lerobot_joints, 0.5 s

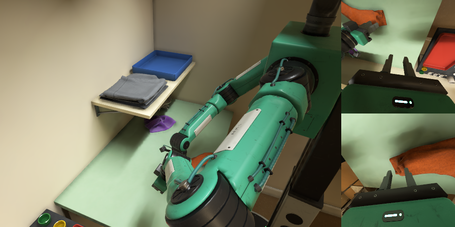R joints 42 -6 -93 65 55 -62 -115, 398 207 71, -11 24 -96, 16 -95 -26, 36. L joints 66 87 -115 130 -153 36 -104, 377 382 250, 42 -16 -90, 0 98 -18, 30. Torso joints 920. Base. Camera 63 836 953, 43 -71 -56, -85 -53 2
{"right_j1.pos": 42.5, "right_j2.pos": -5.8, "right_j3.pos": -93.0, "right_j4.pos": 65.2, "right_j5.pos": 54.7, "right_j6.pos": -61.7, "right_j7.pos": -114.8, "right_grip.pos": 33, "left_j1.pos": 65.8, "left_j2.pos": 86.8, "left_j3.pos": -114.6, "left_j4.pos": 129.9, "left_j5.pos": -152.7, "left_j6.pos": 36.2, "left_j7.pos": -104.5, "left_grip.pos": 28, "t1.pos": 920.3, "forward.pos": 0.0, "left.pos": 0.0, "turn_left.pos": 0.0}

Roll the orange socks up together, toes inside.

{"right_j1.pos": 44.9, "right_j2.pos": 1.8, "right_j3.pos": -93.5, "right_j4.pos": 80.2, "right_j5.pos": 49.9, "right_j6.pos": -69.0, "right_j7.pos": -98.1, "right_grip.pos": 33, "left_j1.pos": 65.8, "left_j2.pos": 86.8, "left_j3.pos": -114.5, "left_j4.pos": 129.9, "left_j5.pos": -152.6, "left_j6.pos": 36.2, "left_j7.pos": -104.5, "left_grip.pos": 28, "t1.pos": 920.1, "forward.pos": 0.0, "left.pos": 0.0, "turn_left.pos": 0.0}
